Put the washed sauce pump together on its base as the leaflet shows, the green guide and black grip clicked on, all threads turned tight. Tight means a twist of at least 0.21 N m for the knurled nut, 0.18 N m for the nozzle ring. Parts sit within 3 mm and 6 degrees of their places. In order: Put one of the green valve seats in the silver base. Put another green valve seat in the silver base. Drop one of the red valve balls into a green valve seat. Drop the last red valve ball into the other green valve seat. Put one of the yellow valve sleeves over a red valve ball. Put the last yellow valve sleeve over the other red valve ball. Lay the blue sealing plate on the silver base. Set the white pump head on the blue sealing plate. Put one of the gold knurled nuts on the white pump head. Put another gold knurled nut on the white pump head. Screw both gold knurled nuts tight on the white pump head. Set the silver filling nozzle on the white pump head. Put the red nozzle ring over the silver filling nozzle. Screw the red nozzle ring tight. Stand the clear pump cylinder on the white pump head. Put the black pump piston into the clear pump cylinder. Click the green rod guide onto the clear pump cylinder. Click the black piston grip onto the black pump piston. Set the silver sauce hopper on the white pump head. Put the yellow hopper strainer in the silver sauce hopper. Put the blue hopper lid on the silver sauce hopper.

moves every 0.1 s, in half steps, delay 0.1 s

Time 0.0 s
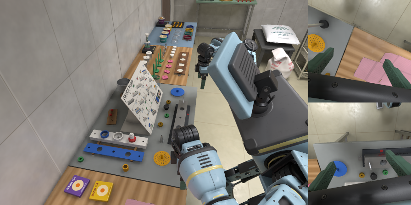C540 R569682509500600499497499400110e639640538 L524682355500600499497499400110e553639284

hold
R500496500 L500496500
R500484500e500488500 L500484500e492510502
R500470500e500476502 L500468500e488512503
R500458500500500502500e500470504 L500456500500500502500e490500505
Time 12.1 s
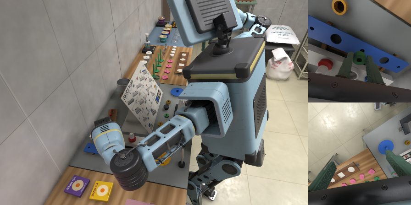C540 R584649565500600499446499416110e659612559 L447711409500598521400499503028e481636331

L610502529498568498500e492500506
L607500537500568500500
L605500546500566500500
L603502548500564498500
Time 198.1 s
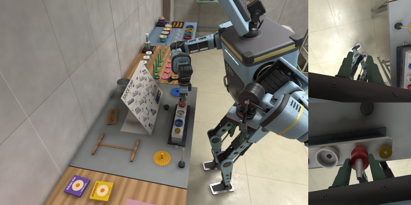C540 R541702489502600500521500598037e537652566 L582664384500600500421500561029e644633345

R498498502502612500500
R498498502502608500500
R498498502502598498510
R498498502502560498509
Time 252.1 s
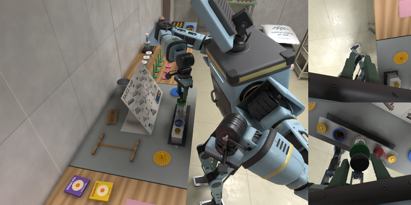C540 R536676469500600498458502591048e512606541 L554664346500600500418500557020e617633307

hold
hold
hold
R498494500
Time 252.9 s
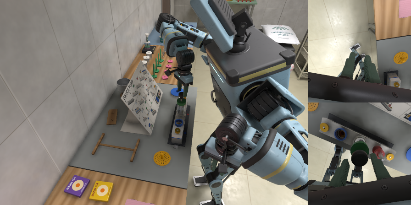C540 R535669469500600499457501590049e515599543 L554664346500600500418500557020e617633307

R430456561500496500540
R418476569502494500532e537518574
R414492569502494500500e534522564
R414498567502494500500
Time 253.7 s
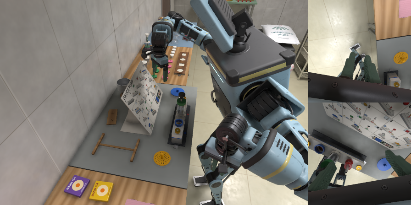C540 R503659496501600499450502587110e528606569 L554664346500600500418500557020e617633307

R414500569502494502500e511508513
R412500568500494500500e506504508
R412500568500494500500
R412502570500494500500
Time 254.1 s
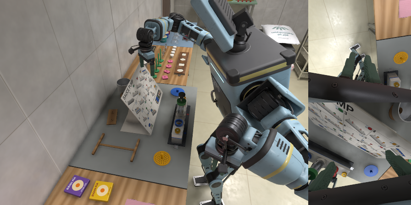C540 R484659511501600499447501585110e531608572 L554664346500600500418500557020e617632307

R414500567500494502500
R414500567
R414502567500496502500
R412508566502494502500
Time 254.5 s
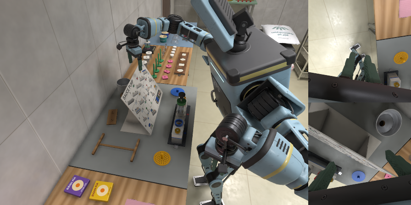C540 R465659526501600499444501583110e528611570 L554664346500600500418500557020e617632307

R416528561502494502500
R425550555500494502500
R442576542500494502500
R460594527500494502500
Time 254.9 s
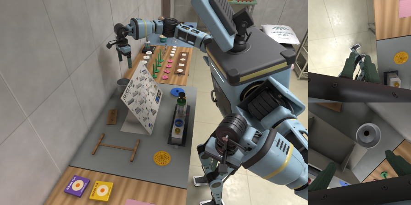C540 R446667541500600499440501580110e520616561 L554664346500600500418500557020e617632307

R477604511500494502500
R490600503
R496580500502496502500e494528496
R498554500
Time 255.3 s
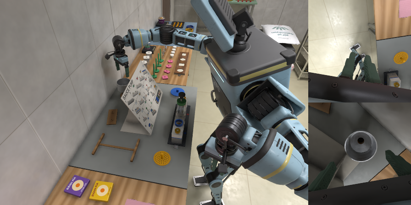C540 R443686544500600499437501578110e518624559 L554664346500600500418500557020e617632307

R500526498
hold
hold
hold
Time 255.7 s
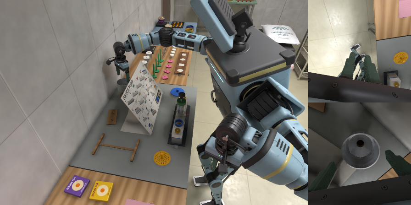C540 R442693544499600500436499577110e517626559 L554664346500600500418500557020e617633307

R496520500
R494540502
R496554502
R498554500
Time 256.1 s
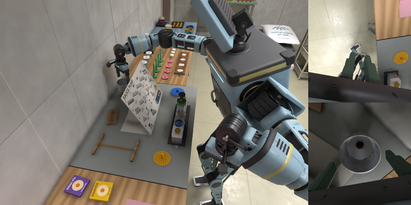C540 R442699544500600500436500577110e517628558 L554664346500600500418500557020e617633307

R500546498
R498532500
R498518500
hold
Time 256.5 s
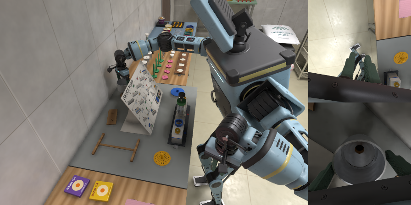C540 R441707545500600500436499577110e516633556 L554664346500600500418500557020e617633307

hold
R502500500500500498485
hold
R500500500
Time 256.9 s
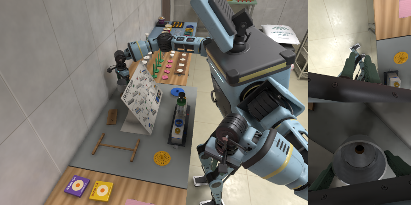C540 R442708544500600500436500577099e516634556 L554664346500600500418500557020e617633307

hold
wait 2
R500468500
R500432500
R500402500
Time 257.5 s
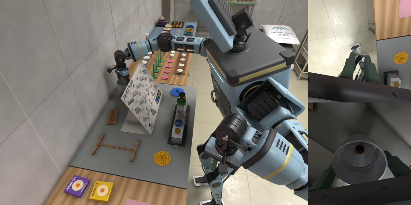C540 R442706544501600500436500577099e516633556 L554664346500600500418500557020e617633307

R502394500
R502390500
R502390500
R500390500
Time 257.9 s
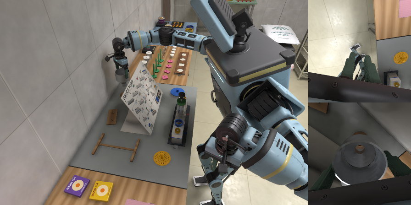C540 R442684544500600500436500577099e517623558 L554664346500600500418500557020e617633307

R500390500
R504392496e503448486
R507392492e507446486
R519398479
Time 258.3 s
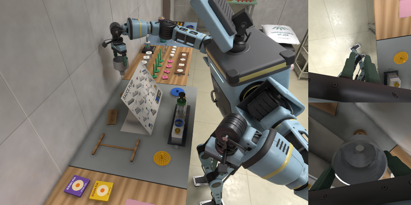C540 R442657544500600500436500577099e518609556 L554664346500600500418500557020e617633307

R532408460500498500500
R544428441
R556452428
R563476418
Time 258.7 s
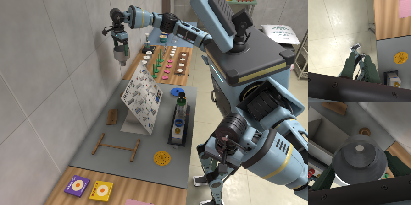C540 R448641536500600500436500577099e520603557 L554664346500600500418500557020e617633307

R565490414
R565498412500500500500
R565500412e506488502
R565500412e502484494
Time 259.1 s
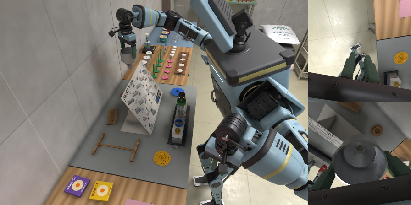C540 R462638518500600500436500577099e524601560 L554664346500600500418500557020e617633307

R567500412e495486486
R565504412e491490481
R565500410500500500500e490486473
R565500410e488478465
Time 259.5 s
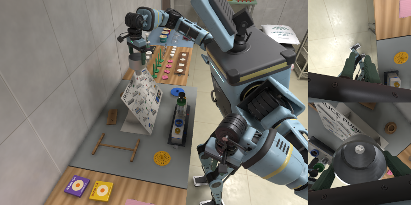C540 R476638499500600500436500577099e523598558 L554664346500600500418500557020e617632307

R567502412
R567496412
R565502412
R563500414
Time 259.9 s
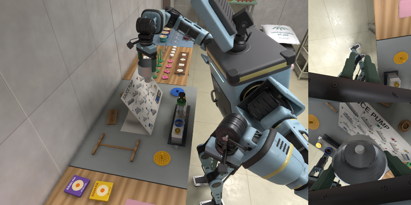C540 R492638478500600500436500577099e519593547 L554664346500600500418500557020e617633307

R565498412
R565500412e490474433
R567500412e494472428
R567502414e493478424
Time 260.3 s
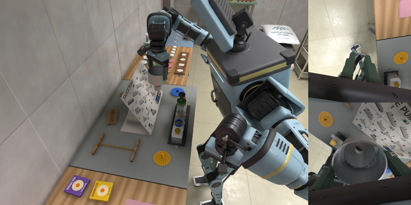C540 R505638459500600500436500577099e517588533 L554664346500600500418500557020e617633307

R565508414e497480420
R557530418
R552552427
R539570445
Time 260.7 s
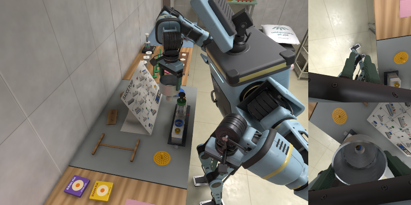C540 R518641442500600500436500577099e516585520 L554664346500600500418500557020e617633307

R526592464
R513604483
R504604494
R500594498
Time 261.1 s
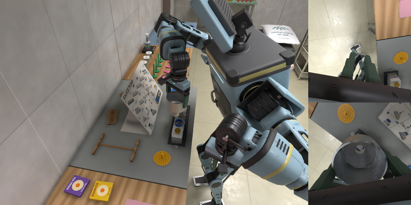C540 R524663434500600500436500577099e512595508 L554664346500600500418500557020e617633307

R500578498
R500544500
R500514500
hold
